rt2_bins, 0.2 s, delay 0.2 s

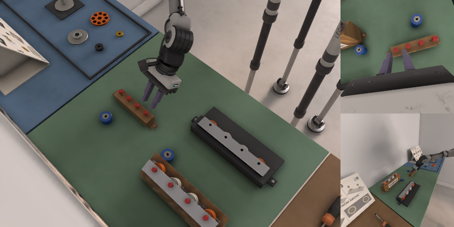R 783 31 86, 56 9 -82, 18 -98 1, 28. Base. Camera 990 577 986, -23 -45 -86, -86 51 -4

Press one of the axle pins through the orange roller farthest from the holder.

0 134 130 121 128 129 127 191 128 128 128
